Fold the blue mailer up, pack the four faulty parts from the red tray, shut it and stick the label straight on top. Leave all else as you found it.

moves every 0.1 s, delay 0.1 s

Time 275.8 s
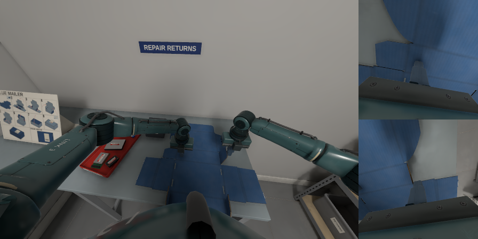C540 R558628336501600500599499488000e608569279 L501645345500600500599500487000e437564315 E507540

R468520504
R473529504 L499504499
R483535503 L491494501
R493534501 L478484502e478486502
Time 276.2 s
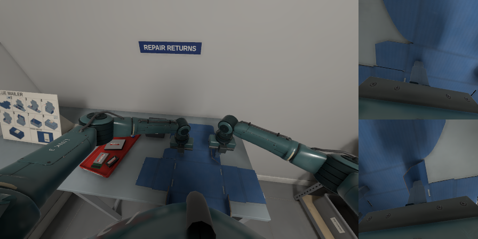C540 R545637337500600500599500488000e599574284 L501645345500600500599500487000e437564315 E507540

R498521500 L462481505
R500508500 L450488507
L446503509
L450513509
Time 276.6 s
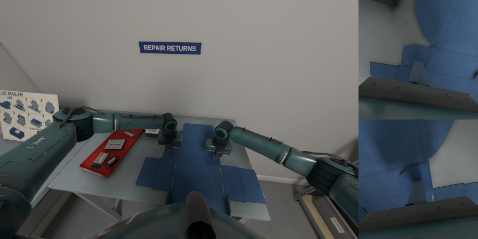C540 R544643338500600501599500488000e596577284 L481640348500600501599500487000e419559313 E507540

L467519505
L486518503
L507512500e509503503
L518504498
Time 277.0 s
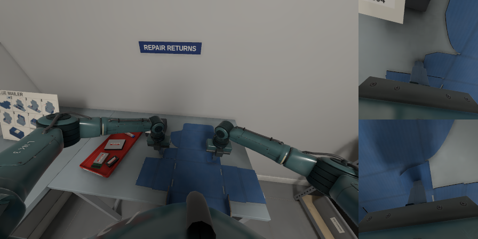C540 R544643338500600501599500488000e596577284 L472645349500600500599500487000e414562311 E507540

L519500498
L515497498
R496507499 L513490498
L512482498
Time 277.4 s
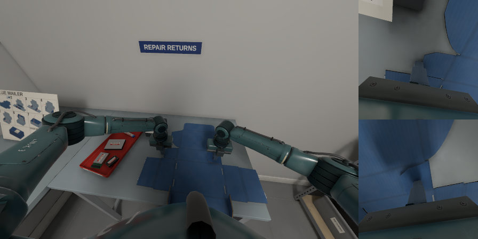C540 R546643338501600501599499488000e597577284 L475644348497600501599503488000e417560312 E507540

L515477497
L518475497
L524476496
L529478495
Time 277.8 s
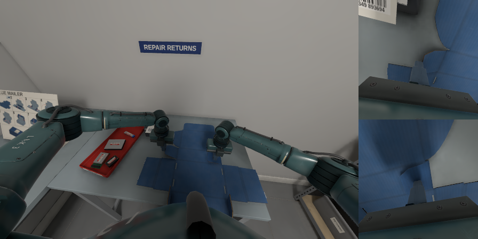C540 R546643338501600501599499488000e597577284 L479634348498600501599502488000e417556314 E507540

L535484494
L538491494e526497508
L540503493e530501507
L537508496
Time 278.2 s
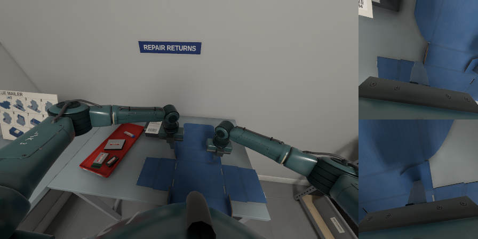C540 R545643338501600501599500488000e596577284 L493629346500600500599500487000e427555316 E507540

L533519496
L527529497
L517535498
L508534500
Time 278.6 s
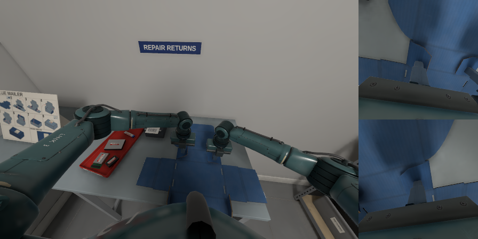C540 R545643338500600501599500488000e596577284 L503638344500600500599500487000e436559317 E507540

L502522501
hold
hold
R499495500 L496495502
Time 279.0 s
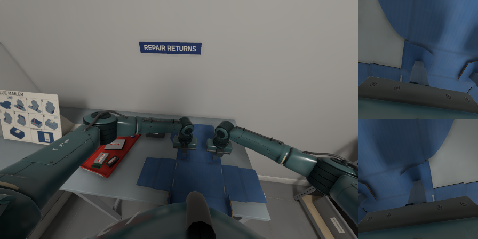C540 R545643338501600501599500488000e596577285 L505643345500600500599500487000e440564316 E507540

R502483501 L491484503
R512472501e513484499 L483473505e480481504
R522470498499499500540 L478471502
R529475499497499501500 L475478499
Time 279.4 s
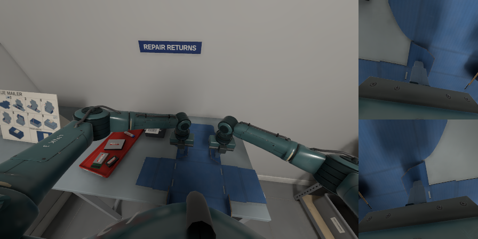C540 R548635338500600500599500488000e599574284 L500636345500600501599500487000e435560316 E507540

R531481504493500501500 L476487493
R526480513486501501500 L479492477
R517479518480500502504 L485494463
R501485519480500503500 L499500463
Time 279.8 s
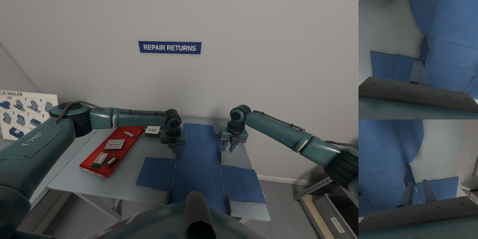C540 R559627341499599486599500488030e602568284 L491630339500600501599500487000e424556315 E507540

R491496515483500502500 L513504472e508501502
R487503514485500501500 L522507477
R489509508488500501500 L527508478
R492520497493500501500 L537511475
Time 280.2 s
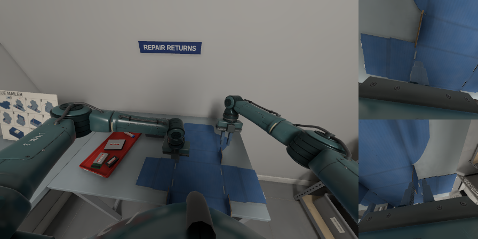C540 R555625347495592460599500489021e580564298 L498632326500600501599500487000e426557315 E507540

R497529489 L541517477
R500529487 L534527483
R500521491500500499494 L520531490e523517497
R499511495 L507527496
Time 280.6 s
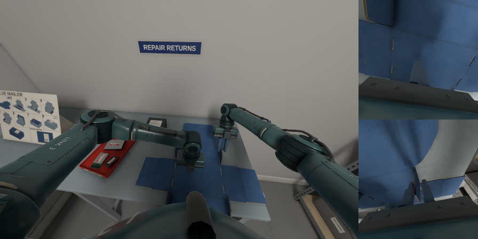C540 R554635343495591458599500489021e579570296 L511642318499600501599501487000e440564315 E507540

R499503499501500500500 L502518499
R500499499503500500500
R500498499506500499500 L500508500
R501496498511500499500e531498487 L500508500499500500500
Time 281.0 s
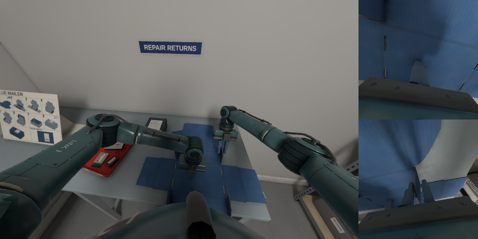C540 R554636342496592462599500489015e583571295 L512645319500600501599500487000e441566315 E507540

R500493496517500498495
R500492492522501497500
R499492490526501497497
R499492488528500497500
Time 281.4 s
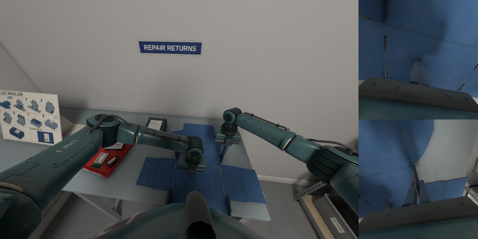C540 R554633340499599486599499488005e596570288 L512645319500600500599500487000e441566315 E507540

R499492486530499496497
R499494484531499496500
R498496482528499497500
R498500479518499498504
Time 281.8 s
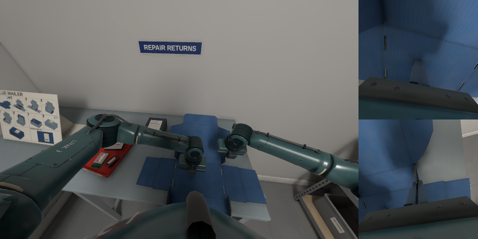C540 R554630333504593535599500488002e613571272 L512645319500600500599500487000e441566315 E507540

R497504478508499499500
R495508477
R494513476
R495517477
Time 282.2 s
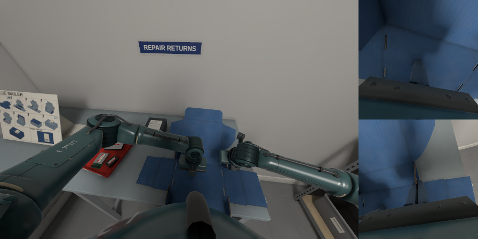C540 R553630326505589545599501486003e616573266 L512645318500600500599500487000e442566315 E507540

R496520480496497499504e501504496
R496521483
R497520488
R498518492496498500500
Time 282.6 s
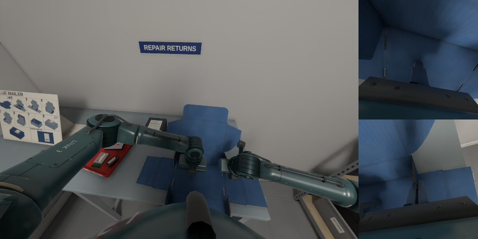C540 R552634320505589545599501487003e617575264 L512645319500600500599500487000e442566316 E507540

R498515496 L499500497500501500500
L501485488500504500500
L505475474500515500500
L509478460501534500500e510485504
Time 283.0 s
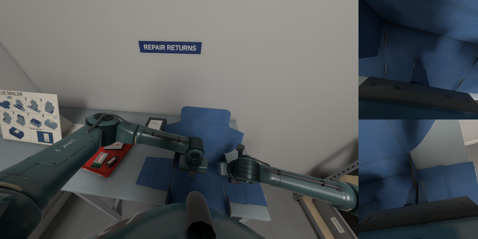C540 R552636318505590544599500488003e617575263 L513639313500600500598500478000e441563316 E507540

L511489449500549500500e518488503
L511497446500555500500
L511499446500557501500
R501508501 L512499447500557500500
